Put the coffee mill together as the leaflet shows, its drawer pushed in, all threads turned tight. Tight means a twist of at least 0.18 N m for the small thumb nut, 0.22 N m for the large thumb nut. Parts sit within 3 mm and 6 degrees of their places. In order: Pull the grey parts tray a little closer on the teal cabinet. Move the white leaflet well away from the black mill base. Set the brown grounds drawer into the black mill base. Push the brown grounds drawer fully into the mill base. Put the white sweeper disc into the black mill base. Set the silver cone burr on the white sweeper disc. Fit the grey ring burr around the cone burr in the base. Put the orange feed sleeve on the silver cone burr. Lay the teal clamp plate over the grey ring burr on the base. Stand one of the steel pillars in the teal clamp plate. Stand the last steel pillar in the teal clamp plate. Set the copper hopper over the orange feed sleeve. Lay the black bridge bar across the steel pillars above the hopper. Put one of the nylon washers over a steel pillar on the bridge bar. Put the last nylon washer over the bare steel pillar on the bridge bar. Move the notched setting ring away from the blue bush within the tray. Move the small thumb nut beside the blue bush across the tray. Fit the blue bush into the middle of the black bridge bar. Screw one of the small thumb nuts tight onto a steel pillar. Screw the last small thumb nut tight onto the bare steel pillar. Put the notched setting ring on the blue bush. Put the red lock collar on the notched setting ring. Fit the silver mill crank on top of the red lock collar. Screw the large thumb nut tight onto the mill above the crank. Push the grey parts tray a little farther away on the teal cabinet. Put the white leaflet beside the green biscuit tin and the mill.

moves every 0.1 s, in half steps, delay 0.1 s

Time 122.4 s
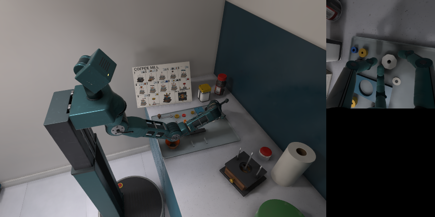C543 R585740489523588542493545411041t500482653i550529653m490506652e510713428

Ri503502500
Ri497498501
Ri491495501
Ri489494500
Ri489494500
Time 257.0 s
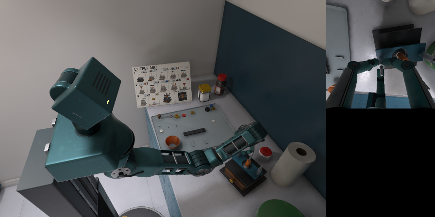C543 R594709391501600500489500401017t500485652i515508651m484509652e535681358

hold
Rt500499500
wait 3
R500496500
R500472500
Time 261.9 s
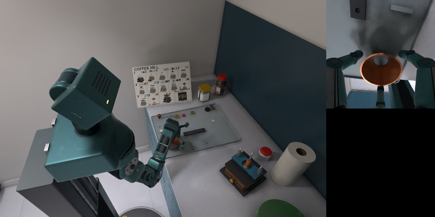C543 R510739427500600499489499401096t500444652i549528652m451528653e480718365

hold
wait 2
Rt500505500i495497500m504498500
hold
Rt500505500m504498500
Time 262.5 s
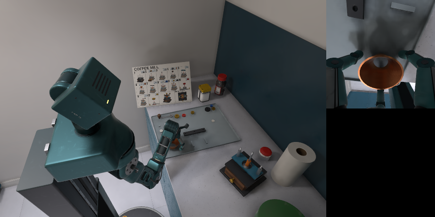C543 R510740427500600499489499401092t500446652i547527652m453527653e479719363

Rt500505500i495497500m504498500
Rt500505500m504498500
Rt500505500i496497500m504498500
Rt500505500i496498500m504497500
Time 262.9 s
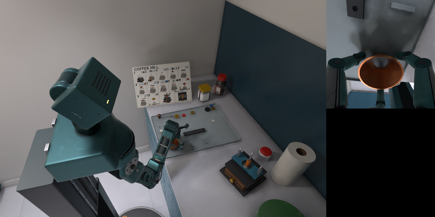C543 R510740427500600499489499401080t500452652i542524652m457525653e479719363

Rt500505500i496498500m504497500
Rt500505500i496498500m504497500
Rt500505500i496498500m505497500
Rt500505500i496498500m505497500
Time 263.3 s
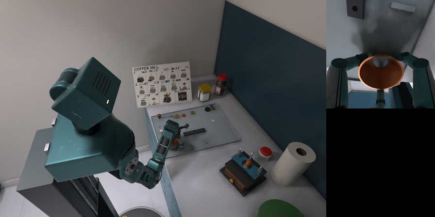C543 R510740427500600499489499401069t500458653i537522652m462522653e479719363

Rt500505500i496498500m505497500
Rt500505500i496498500m505497500
Rt500505500i496498500m505497500
Rt500499500i496498500m505497500
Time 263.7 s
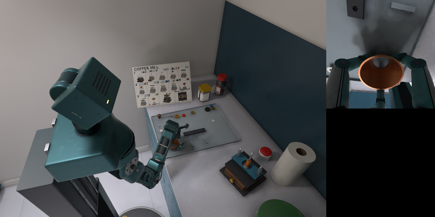C543 R510740427500600499489499401058t500464653i533519652m467519653e479719363

R500500500i496498500m501500500
Rt500501500i499500500m501499499
Rt500508498i494496498m508496497
Rt500513497i487493496m514492495
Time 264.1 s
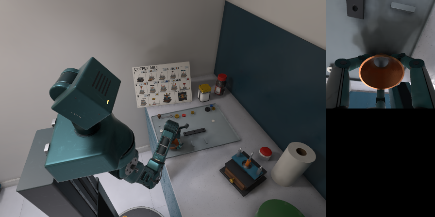C543 R510740427500600499489499401055t500464653i531518653m469518653e479719363

Rt500514495i483490493m519489493
Rt500511497i483490494
hold
hold
Ri483491494m517491494
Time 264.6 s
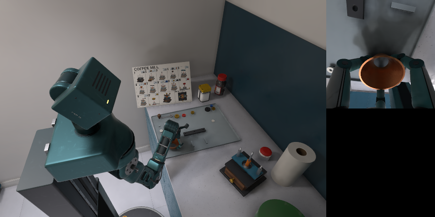C543 R510740427500600499489499401050t500469652i530517652m471517652e479719363

Ri483491494m517491494
hold
R500490500i483491494m518491494
R500476500i483491494m518491494
R510456496502502500500i483491494m518492494
R528436490502506500500i482491494m518492494
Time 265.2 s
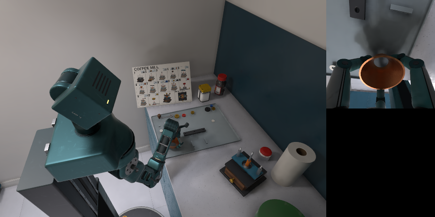C543 R510737427500600500489500401050t500469652i530517652m471517652e480719364

R548430479502510498500i482491494m518492494
R570436469502514498500i482491494m518492494
R581442465502516500500i482492494m518492494
R585446463502518500500i482492493m518492493
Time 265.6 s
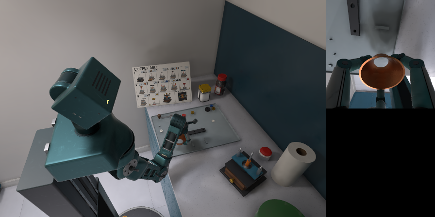C543 R522723422501600502480502402050t500469652i530517652m471517652e488715369

R585450461502518500500i482492493m518492493
R585452461502518498500i482492493m519492493
R587452461502518498500i482492494m519493494
R585454461500518498500i482492494m519493493
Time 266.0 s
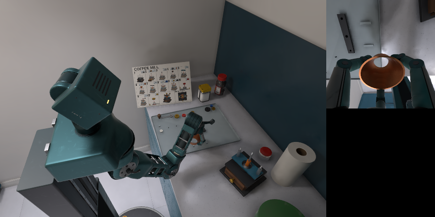C543 R541712413501600504467504406050t500469652i530517652m471517652e501708370

R585452461500518498500i482492494m519493493
R585452459502518498500i482492494m519493493
R583450457502518500500i482492494m519493493
R583450457500518500500i482492494m519493493
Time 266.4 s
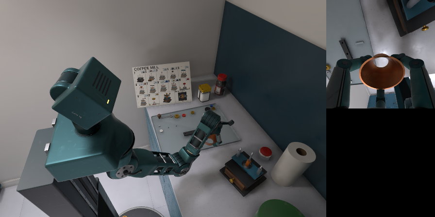C543 R560702405502600504454505411050t500469652i530517652m471517652e515700368

R581448455498518500500i482493494m519493493
R579448453498518500500i482493494m519494493
R577448453498518500500i482493494m519494493
R577448451498518500500i482493494m519494493
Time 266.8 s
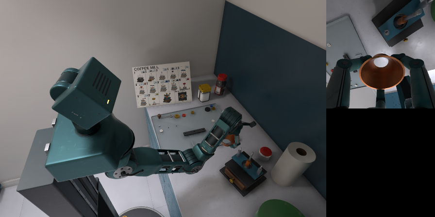C543 R578691394501600503443503418050t500469652i530517652m471517652e528688364

R577452449498518500500i482493494m519494493
R579456445496518500500i481493494m519494493
R571468447496516500500i481493494m520494493
R555482457498514500500i481493493m520494493
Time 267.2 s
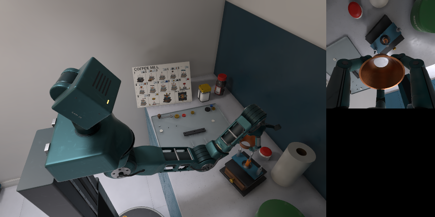C543 R595681383500600500432501427050t500469652i530517652m471517652e539674359

R536492471498510500500i481493493m520494493
R516496488i481493493m520494493
Ri481493493m520494493
Ri481493493m520494493
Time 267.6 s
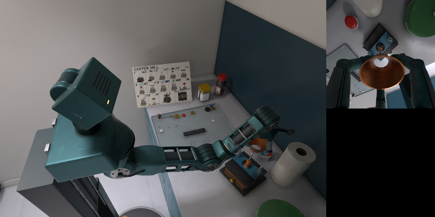C543 R602680378499600499428499431050t500469652i530517652m471517652e542667355

Rt500510497i481493494m520495493
Ri481493494m520495493
Ri481493493m520495493
Ri481493493m520495493
Ri481493493m520495493
R500510500500502502500i481493493m520495493
